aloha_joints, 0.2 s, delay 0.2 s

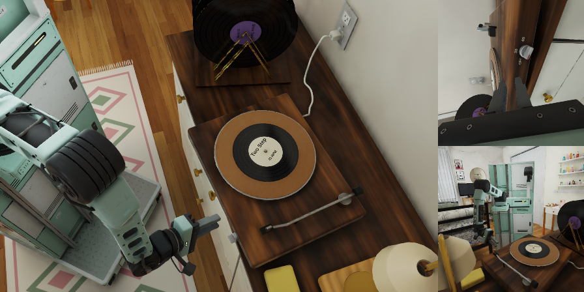R joints 10 66 -6 106 -71 -72 -95, 774 -61 82, 53 78 -34, 2 -42 -91, 18. Torso joints 920. Camera 900 -367 1090, -18 46 -87, 91 41 2
[0.166, 1.146, -0.106, 1.857, -1.233, -1.263, -1.653, 0.16, 0.920]

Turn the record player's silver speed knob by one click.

[0.337, 1.356, -0.006, 1.684, -1.253, -1.437, -1.316, 0.16, 0.920]
